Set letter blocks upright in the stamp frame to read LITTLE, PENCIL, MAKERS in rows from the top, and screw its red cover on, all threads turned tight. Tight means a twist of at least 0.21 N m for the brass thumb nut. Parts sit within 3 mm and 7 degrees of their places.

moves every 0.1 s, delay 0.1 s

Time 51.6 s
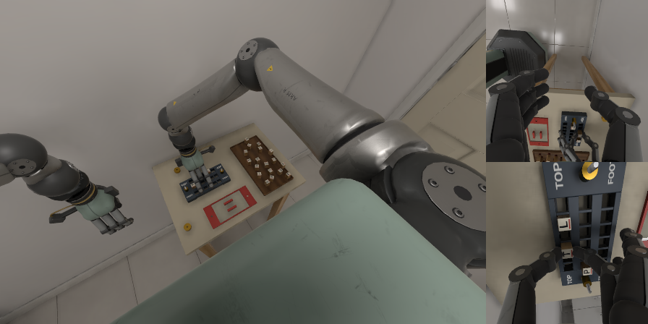C556 R454665347506600493551491414010t500486644i523580645m500514646r477577645e510549344 L404638295500600500447500585051t500535645i523466647m500466647r477466647e369537237 E469556

Rt500509496m500486494
Rt500503499m500495498
Rt500499500m500501500
hold
Rt500499500
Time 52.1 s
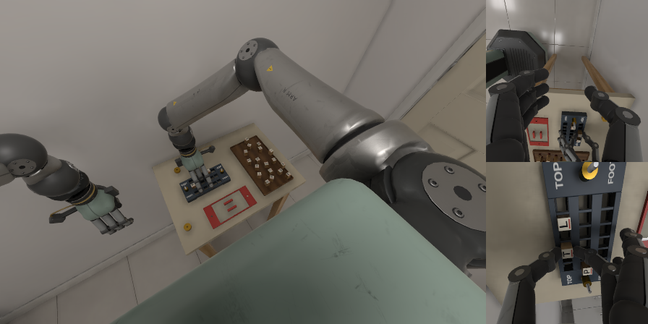C556 R454665347506600493551491414013t500485645i523580645m500515647r477577645e510549344 L404638295500600500447500585051t500535645i523466647m500466647r477466647e369537237 E469556

Rt500499500m500501500
Rt500497500i500501499m500503500r500502499
Rt500497500
Ri500505497r500506497
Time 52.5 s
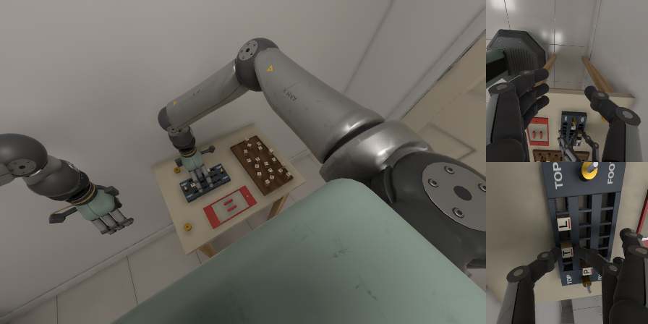C555 R454665347506600493551491414017t500482645i523580644m500517647r477578644e510549344 L404638295500600500447500585051t500535645i523466647m500466647r477466647e369537237 E469556

Rt500498500i500512493r500514493
R501498499i500516490r500515492
R501489499i500515490r500513492
R503480499i500511492r500511492
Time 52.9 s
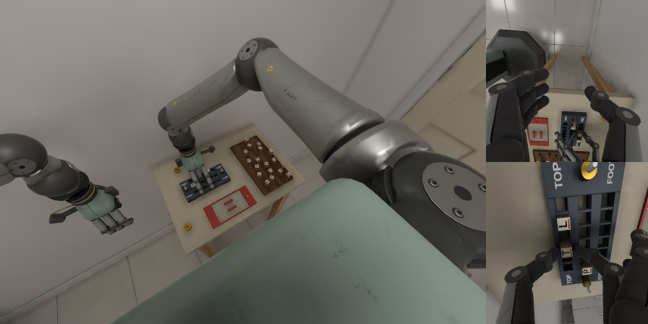C556 R454664347506600493551491414021t500480645i523593637m500519647r477592637e510548344 L404638295500600500447500585051t500535645i523466647m500466647r477466647e369537237 E469556

R512477499500497501500i500507495r500508493
R525479499500493501500
R543487498501487501500r500502498
R557496497500483501500i500502498r500502498
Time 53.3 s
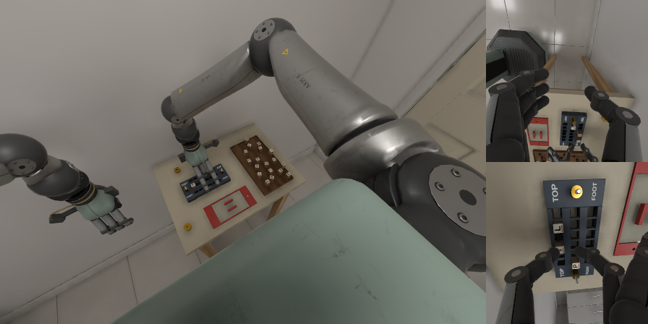C555 R461655347505600494557492418021t500480645i523601631m500519647r477599633e517541347 L404638295500600500447500585051t500535645i523466647m500466647r477466647e370537237 E469556

R563499497500481501500e553497513
R562499497500481501500e559507511
R563500496500481500500r500503498e562510507
R563499496500481500500e567515502
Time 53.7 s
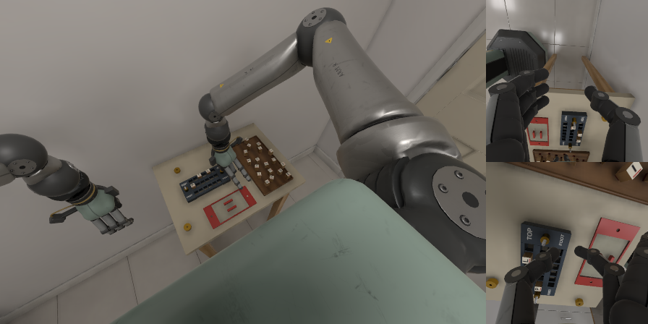C556 R487655345505600496578493438021t500480645i523601631m500519647r477598633e540539353 L404638295500600500447500585051t500535645i523466647m500466647r477466647e369537237 E469556

R563499497501481500500r500504496e566516496
R563499497501481500500r500503497e564510490
R563499496500481500500e563508484
R559500496500482500500e562509479
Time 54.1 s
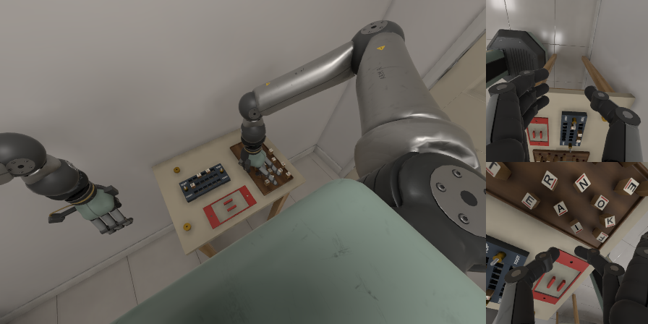C556 R515654344505600498593495463021t500480645i523601631m500519647r477602630e569544351 L404637295500600500447500585051t500535645i523466647m500466647r477466647e369536237 E469556

R544505497500487500500e541508483
R527509498500492499500e522509490
R512508499500496499500e510509494
R503506499e502508499
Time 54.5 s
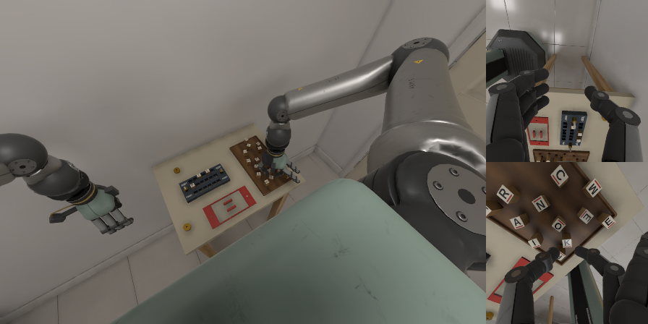C555 R531658343505600498598495480021t500480645i523601631m500519647r477602629e589548344 L403638295500600500447500585051t500535645i523466647m500466647r477466647e368537238 E469556

hold
hold
hold
hold
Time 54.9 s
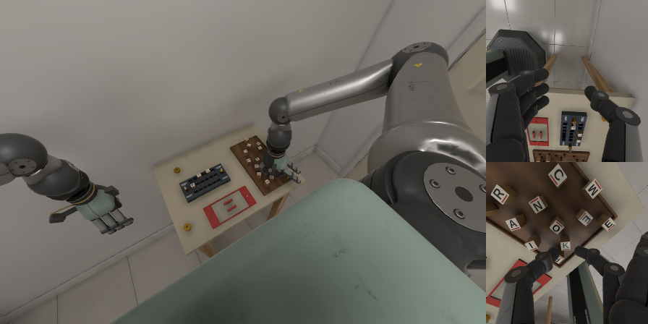C556 R532659343505600498598494480021t500480645i523601631m500519647r477602629e591550343 L403638295500600500447500585051t500535645i523466647m500466647r477466647e369537237 E469556

hold
hold
R499500499
hold
hold
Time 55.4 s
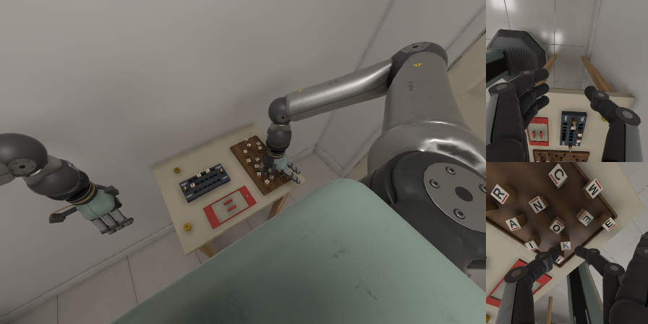C555 R531659343506600498598494480021t500480645i523601631m500519647r477602629e590550343 L403638295500600500447500585051t500535645i523466647m500466647r477466647e369537237 E469556

hold
R501506499
R501513499
R500512499
R500508499
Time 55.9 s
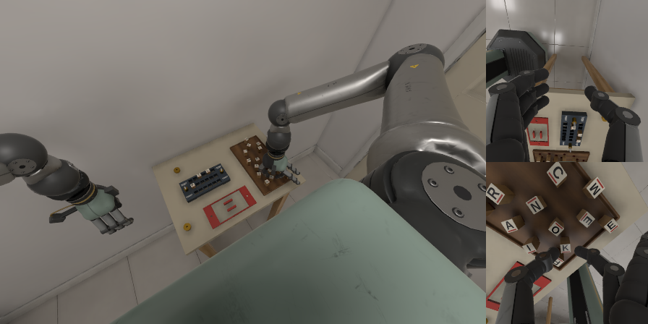C555 R532662343506600498598494480021t500480645i523601631m500519647r477602629e590551344 L403638295500600500447500585051t500535645i523466647m500466647r477466647e369537237 E469556

hold
hold
hold
Rt500503500i500502498m500496500
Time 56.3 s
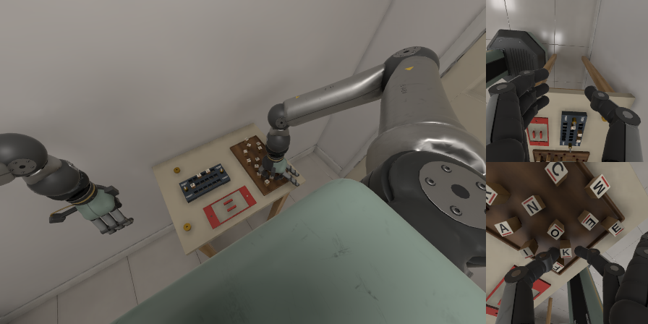C556 R532664343506600498598494480021t500480645i523601631m500519647r477602629e589552344 L403638295500600500447500585051t500535645i523466647m500466647r477466647e369537237 E469556

Rt500505500m500495500
Rm500495500
Rt500505500m500495500
Rt500501500m500496499
Rt500506497i500500499m500489495r500497503
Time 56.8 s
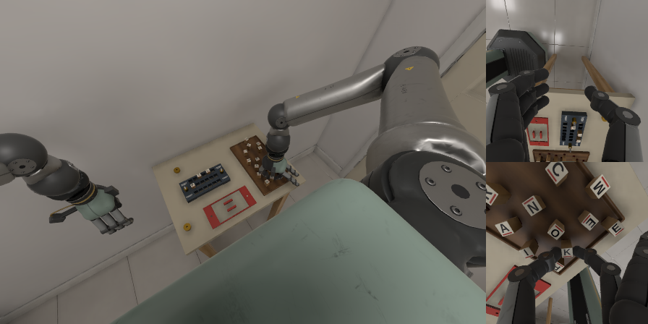C555 R532664343506600498598494480013t500484645i523600631m500515647r477602629e589552344 L403638295500600500447500585051t500535645i523466647m500466647r477466647e369537237 E469556

Rt500510495i500497502m500482492r500494505
Rt500512494i500494504m500481491r500494505
R500496499t500512495i500495504r500494505
R500489499i500497502r500494505
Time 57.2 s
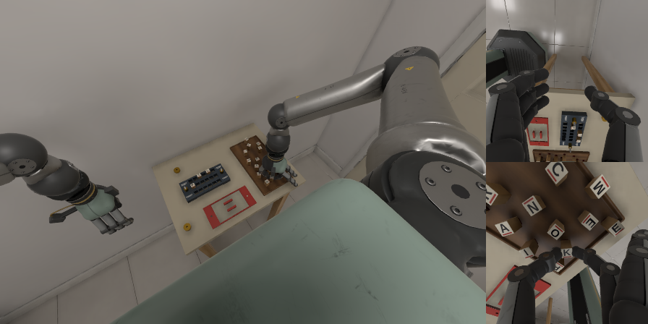C555 R532664343506600498598494480010t500485644i523592638m500513646r477597634e589552344 L403638295500600500447500585051t500535645i523466647m500466647r477466647e369537237 E469556

R500481499i500499501r500493505
R501475499i500499501r500493505
R495474498501498500500i500497502
R485480496502495499500i500498501r500496503
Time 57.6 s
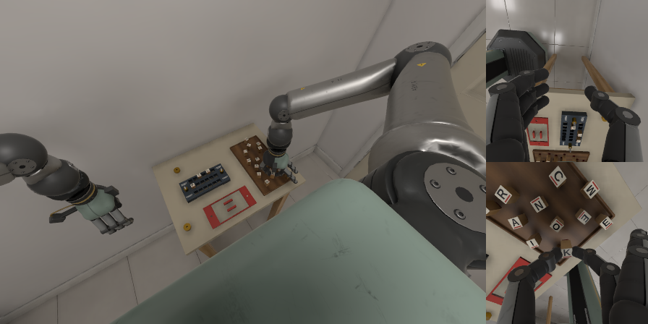C555 R531656343505600499598495480010t500485644i523590639m500513646r477590639e591549343 L403638295500600500447500585051t500535645i523466647m500466647r477466647e369537237 E469556

R470487494502491499500
R454494492503487499500r500499500e446492523
R445498489505484498500
R444500488505483498500
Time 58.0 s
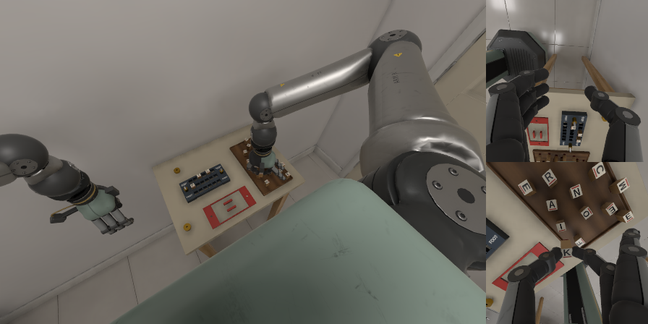C556 R516652341507600504600493495010t500485644i523584643m500513646r477586642e578547349 L403639295500600500447500585051t500535645i523466647m500466647r477466647e369538238 E469556

R443500487504483498500e427499511
R445499488505483498500e426490504
R446499488505483498500e427489497
R445499489505483497500e429493491
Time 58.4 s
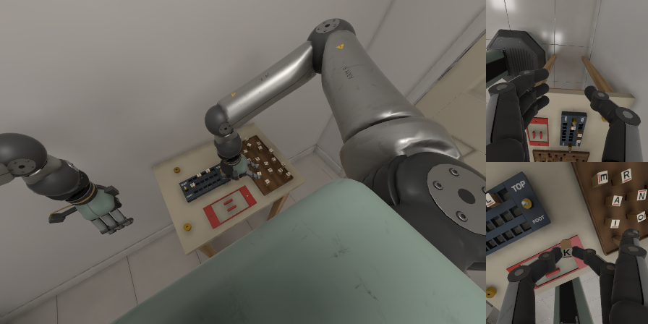C556 R495651337508599512598490517010t500485644i523584643m500513646r477583644e547544353 L404638295500600500447500585051t500535645i523466647m500466647r477466647e369537237 E469556

R446500489504483496500e432497485
R445500488504483496500e433491478
R454504490504486497500e444494477
R468511493503490498500
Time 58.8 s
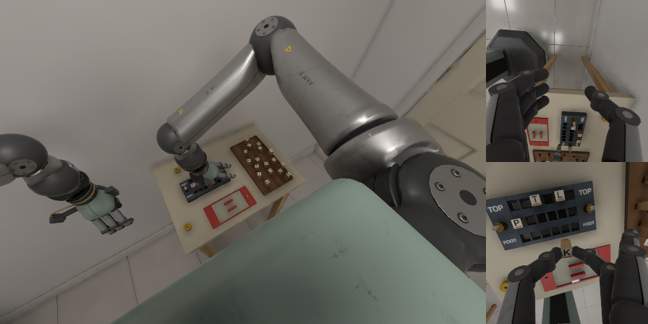C555 R468652332510597522588481543010t500485644i523584643m500513646r477583644e516540347 L404638295500600500447500585051t500535645i523466647m500466647r477466647e369537237 E469556

R484515496501494499500
R496515498
R501512500
R502507500
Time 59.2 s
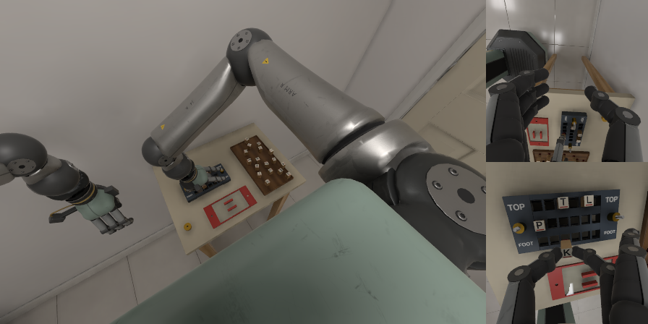C555 R462657331510597524584479549010t500485644i523584643m500513646r477583644e506544342 L404638295500600500447500585051t500535645i523466647m500466647r477466647e370537238 E469556

R501504499
R501501499
hold
hold
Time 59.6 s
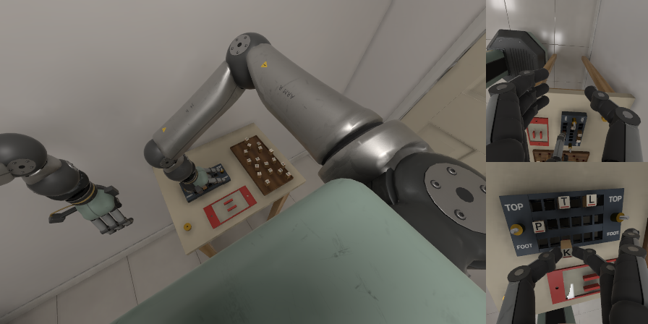C555 R462660331510597524585479549010t500485644i523584643m500513646r477583644e505545342 L404638295500600500447500585051t500535645i523466647m500466647r477466647e369537237 E469556

hold
hold
hold
R502499500
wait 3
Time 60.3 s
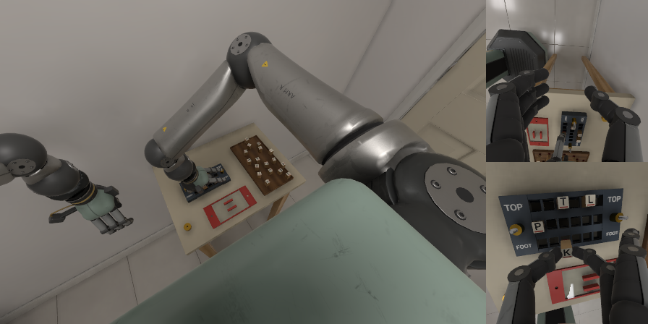C555 R462659331510597524585479549010t500485644i523584643m500513646r477583644e505545342 L404638295500600500447500585051t500535645i523466647m500466647r477466647e369537237 E469556

R502504501501500499500
R502507503
R502506503
R501503502501500500500
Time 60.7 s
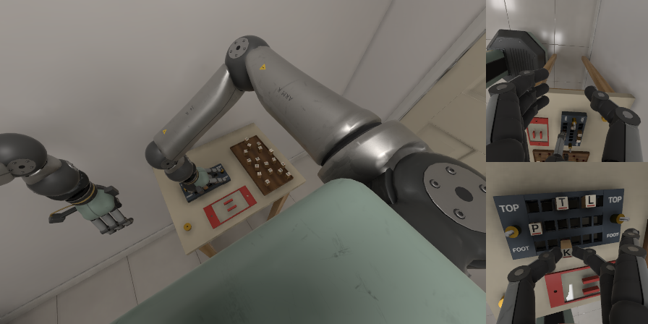C555 R462661332511596525584478549010t500485644i523584643m500513646r477583644e505546341 L404638295500600500447500585051t500535645i523466647m500466647r477466647e369537237 E469556

R501502498
R501501496
R501500497
R501500498499501500500
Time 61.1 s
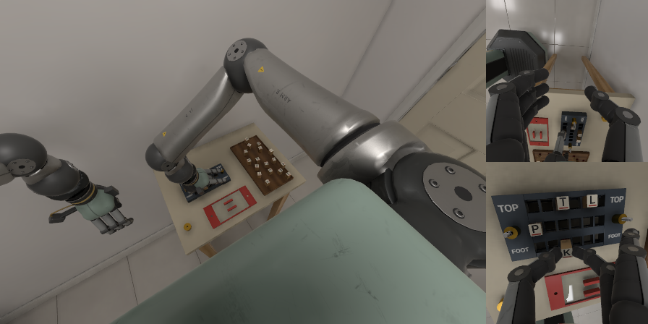C555 R462662332511596525584477549010t500485644i523584643m500513646r477583644e504547341 L404638295500600500447500585051t500535645i523466647m500466647r477466647e369537237 E469556

R501500501495501499500
R501500503491500499500
R501501504490500498500
R501501503492501497500
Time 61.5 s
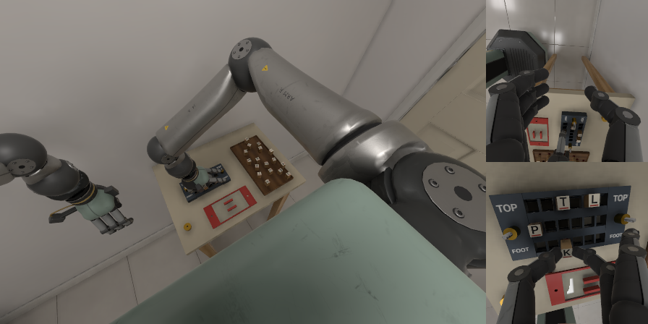C555 R462663332512598517584481550010t500485644i523584643m500513646r477583644e506548342 L404638295500600500447500585051t500535645i523466647m500466647r477466647e369537237 E469556

R501502502495501497500
R501503500
hold
hold
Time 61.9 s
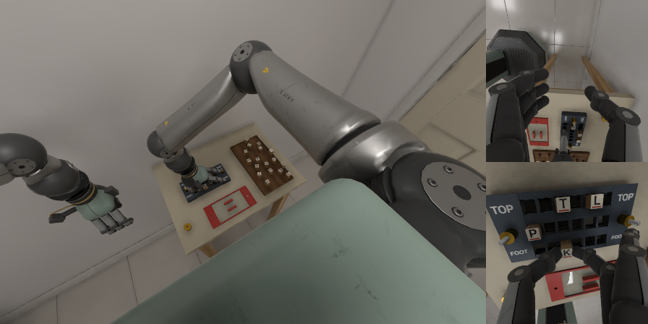C555 R462664333516598510584481551010t500485644i523584643m500513646r477583644e507549343 L404638295500600500447500585051t500535645i523466647m500466647r477466647e369537237 E469556

hold
Rt500506498i500502499m500490496r500503498
Rt500501500i500501500m500499500r500501500
Rt500499500m500501500
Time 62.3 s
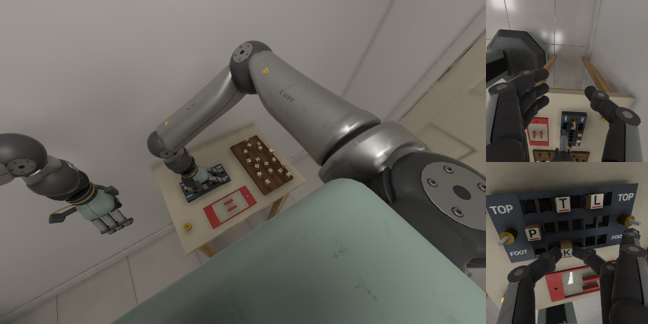C555 R462664333516598511584481551011t500485644i523584643m500513646r477582644e507549342 L404638295500600500447500585051t500535645i523466647m500466647r477466647e369537237 E469556

hold
Rt500499500i500499500m500500499
Rt500499500i500501500m500501500
Rt500497500i500503498m500503500r500504497
Rt500496500i500505497m500503500
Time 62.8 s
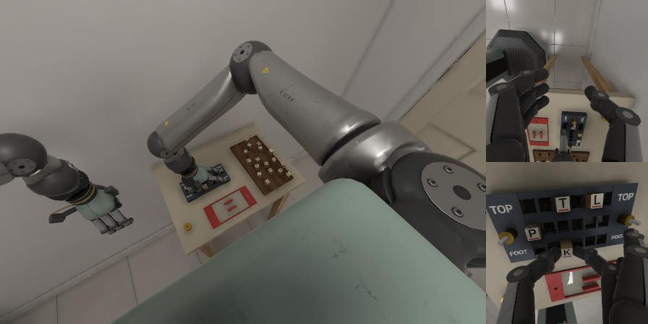C555 R462664333516598511584481551015t500483645i523584643m500515646r477583644e507549343 L404638295500600500447500585051t500535645i523466647m500466647r477466647e369537237 E469556

Rt500498500i500505497r500506496
Ri500510493r500510494
R501495500i500510493r500512492
R501487500i500508494r500511492
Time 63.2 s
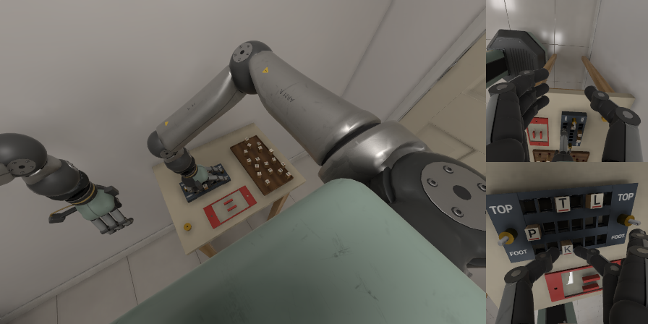C555 R462664333516598511584481551020t500480645i523591639m500518646r477590639e507549343 L404638295500600500447500585051t500535645i523466647m500466647r477466647e369537237 E469556

R507480501500503501500i500507494r500507494
R518478502500508502500i500505495r500505496
R533483505501515503500t500499500
R549492508501523504500i500504496r500502498
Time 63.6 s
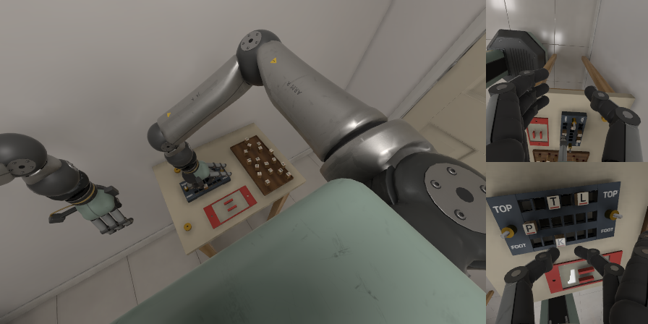C555 R466657334515598510587482546021t500480645i523599633m500518646r477600631e512544345 L404638295500600500447500585051t500535645i523466647m500466647r477466647e370537237 E469556

R558498509501528504500i500502498e558498518
R561500510501530504500r500501499
R562500510500531504500i500505496
R560500509500530504500
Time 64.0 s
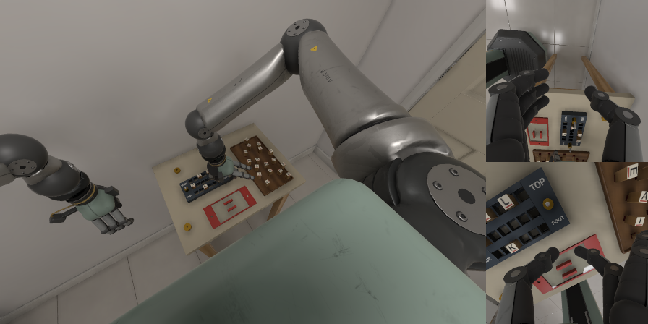C556 R485656337513599507598486514021t500479645i523597634m500518646r477602630e537543353 L404638295500600500447500585051t500535645i523466647m500466647r477466647e369537237 E469556

R560499509500530503500
R560499509500530503500
R560499509500530502500i500502498e569500483
R561499509499530502500e567502476
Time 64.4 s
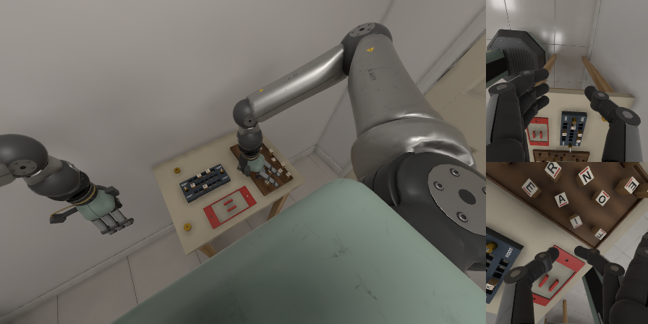C556 R514656341508600501593493463021t500479645i523601630m500518646r477603629e569545351 L404638295500600500447500585051t500535645i523466647m500466647r477466647e369537237 E469556

R560499509499530502500e572512467
R560499509499530501500i500502498
R553503507499526500500
R534507505499517500500i500503497
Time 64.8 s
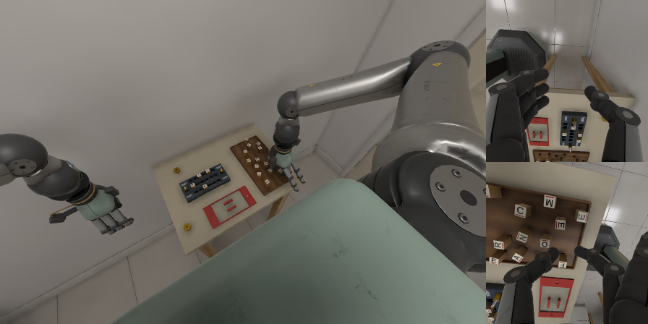C555 R537655345505600497571495430021t500479645i523601631m500518646r477603629e600548337 L403638295500600500447500585051t500535645i523466647m500466647r477466647e369537237 E469556

R519509502499510500500
R506507501
hold
R500501499
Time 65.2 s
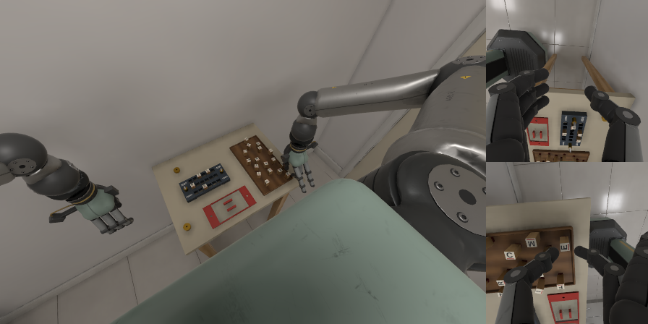C555 R550658347503600494552494415021t500479645i523601631m500518646r477603629e608550331 L403638296500600500447500585051t500535645i523466647m500466647r477466647e368537238 E469556

hold
R500499498
hold
R499502499
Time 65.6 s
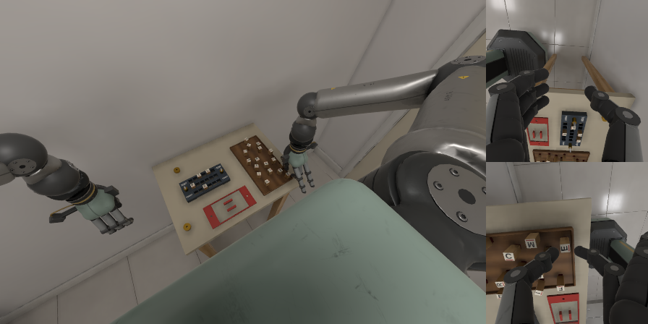C555 R550659347503600495552494415021t500479645i523601631m500518646r477603629e608550331 L403638295500600500447500585051t500535645i523466647m500466647r477466647e369537237 E469556

R499509499
R499512499
R499509499e496505503
R500505499e498506501
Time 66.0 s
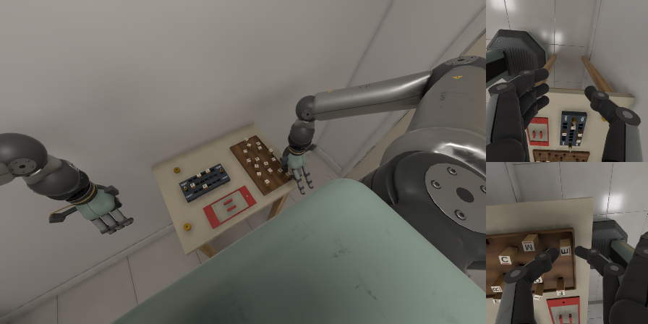C555 R550662347503600495552494415021t500479645i523601631m500518646r477603629e606551332 L403638295500600500447500585051t500535645i523466647m500466647r477466647e369537238 E469556

Re499502501
hold
hold
hold
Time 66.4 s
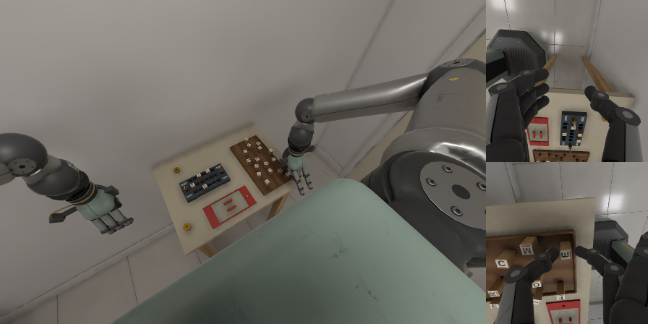C555 R550664347503600495553494415021t500479645i523601631m500518646r477603629e606552332 L403638295500600500447500585051t500535645i523466647m500466647r477466647e369537237 E469556

hold
hold
R499500498
R498500498
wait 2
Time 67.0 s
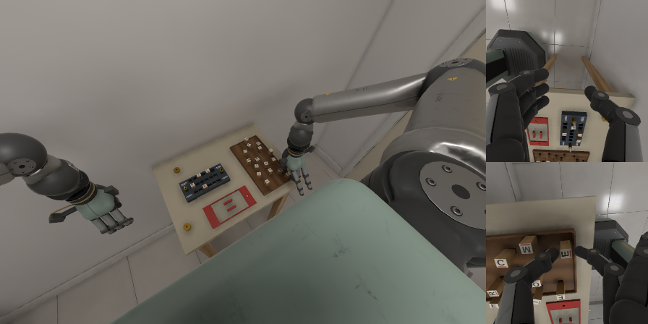C555 R549664347503600495553494415021t500479645i523601631m500518646r477603629e606552332 L403638295500600500447500585051t500535645i523466647m500466647r477466647e369537237 E469556

hold
Rt500503500i500502498m500497500
Rt500504500m500495500
Rt500504500
Rt500504500m500495500
Rt500504500m500495500
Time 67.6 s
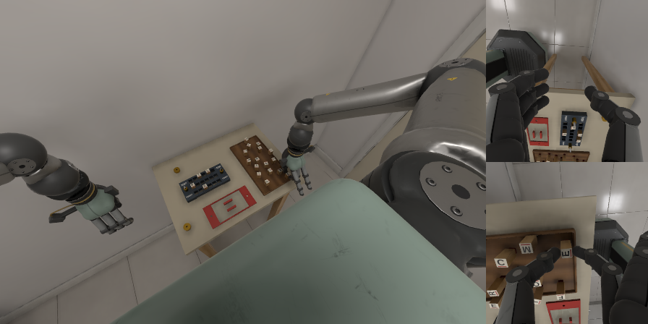C555 R549664347503600495553494415015t500482645i523600632m500515647r477603629e606552332 L403638295500600500447500585051t500535645i523466647m500466647r477466647e369537237 E469556

Rt500502499m500495498r500499501
Rt500507497i500499500m500488495r500495504
R500499499t500511495i500496503m500482491r500494505
R500495499t500512495i500494504r500494505
R500488499t500512495i500495503m500482492r500494505
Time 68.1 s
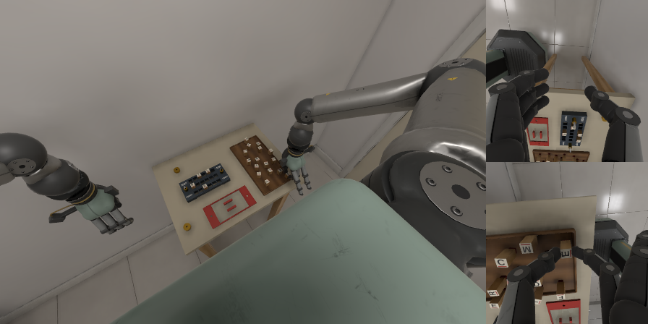C555 R549664347503600495553494415011t500484644i523596635m500512646r477599632e606552332 L403638295500600500447500585051t500535645i523466647m500466647r477466647e369537237 E469556

R500481499i500498502r500494505
R500474499r500493505
R494474498i500501499r500493504
R482479497499500500500
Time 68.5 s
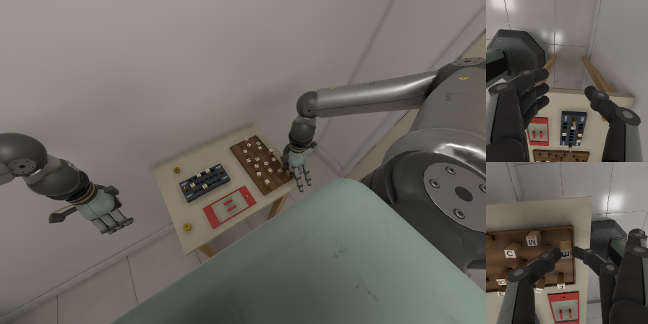C555 R549657347503600495553494415010t500484644i523589640m500512646r477592638e608551330 L403638295500600500447500585051t500535645i523466647m500466647r477466647e369537237 E469556

R465487496497500500500i500498501r500495503
R447494494496500501500i500496502r500493504
R435498492495500501500e442496537
R435500492495501501500i500495503e441496534
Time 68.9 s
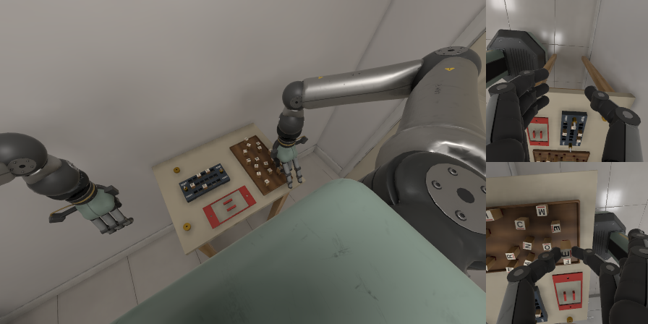C555 R534651346502600491553491415010t500484644i523587641m500512646r477585642e597549339 L403638296500600500447500585051t500535645i523466647m500466647r477466647e368537238 E469556

R434499492495501502500i500495502e440499527
R434499491495500502500e439502522
R434499491495500502500e438503516
R436500492495500502500i500497501r500498500
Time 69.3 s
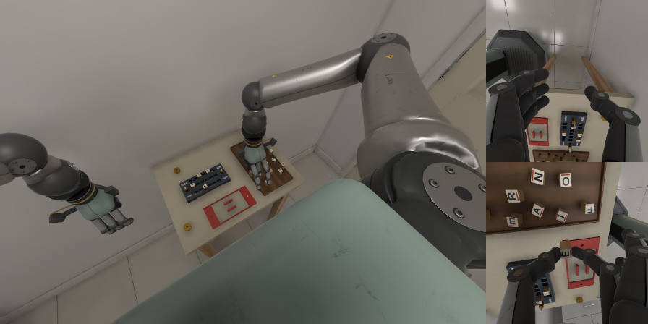C556 R510651343501599485552486416010t500484644i523582643m500512646r477581644e571548351 L403638295500600500447500585051t500535645i523466647m500466647r477466647e369537237 E469556

R435499493496500502500
R435500492496500501500r500498501
R446504493496500501500
R464511495497500502500
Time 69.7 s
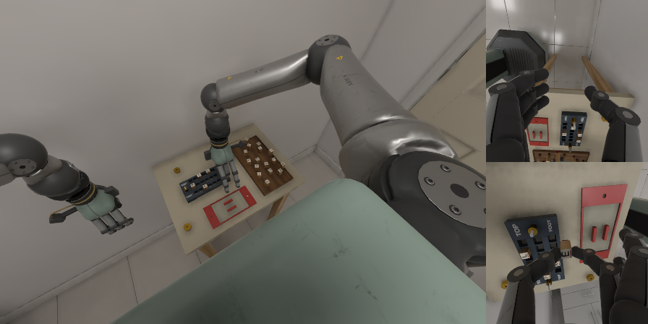C556 R477651339500597477552480417010t500484644i523579644m500512646r477579645e545551353 L404638295500600500447500585051t500535645i523466647m500466647r477466647e369537237 E469556

R481515497
R494515499
R501512500
R502508500
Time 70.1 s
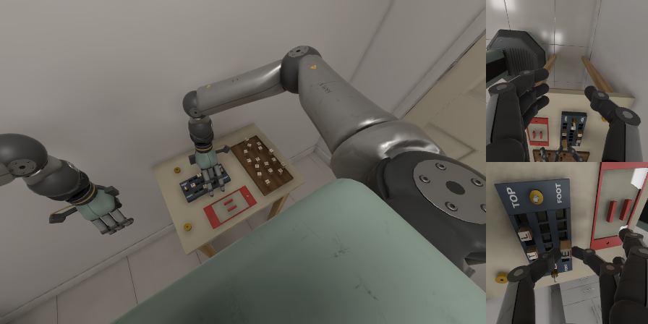C556 R467656338499597474553478418010t500484644i523578644m500512646r477578645e535556352 L404638295500600500447500585051t500535645i523466647m500466647r477466647e369537237 E469556

R501504499500500500500
hold
hold
hold
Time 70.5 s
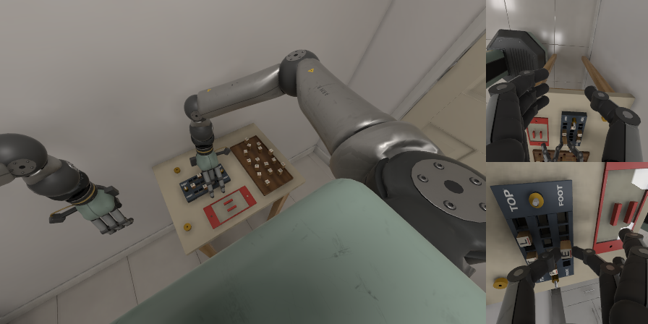C556 R467659338499597474553479418010t500484644i523578644m500512646r477578645e534557352 L404638295500600500447500585051t500535645i523466647m500466647r477466647e369537237 E469556

hold
hold
R501499500
R502499500
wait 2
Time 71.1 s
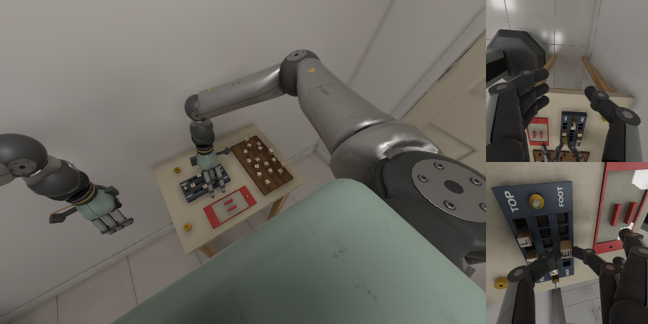C556 R467659338499597474553479418010t500484644i523578644m500512646r477578645e535557352 L404638295500600500447500585051t500535645i523466647m500466647r477466647e369537237 E469556

hold
R500504498
R499509496500501500500
R500508496
R501504498
